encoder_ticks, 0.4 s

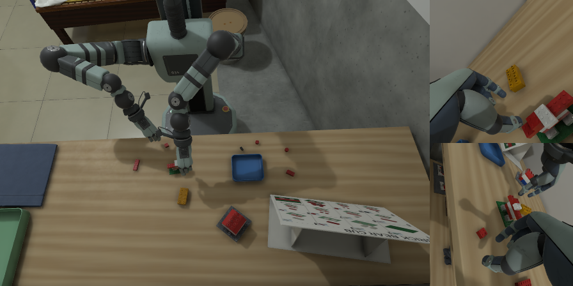R joints 137 52 59 136 46 3 -45, 411 -121 55, 3 3 -100, 76 65 4, 16, tips 13 19 105, 13 59 105, 6 37 62, -9 34 56. L joints 141 -5 42 95 42 -7 16, 561 4 74, 6 -6 -100, -99 -12 -6, 23, tips 12 -14 105, 13 -62 105, 5 -36 62, -8 -34 55. Torso joints 535. Base. Camera 911 158 1037, -42 -3 -91, 2 100 -4
3608,2636,2714,3596,2567,2078,1539,16,13,19,105,13,59,105,6,37,62,-9,34,56,3654,1986,2526,3128,2526,1968,2230,23,12,-14,105,13,-62,105,5,-36,62,-8,-34,55,535,0,0,2048

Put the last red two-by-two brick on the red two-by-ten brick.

3583,2492,2738,3585,2610,2178,1768,15,13,20,104,13,59,105,5,37,63,-9,34,56,3677,2126,2434,3211,2452,2016,2091,21,12,-15,104,12,-61,105,5,-37,62,-8,-34,55,535,0,0,2048
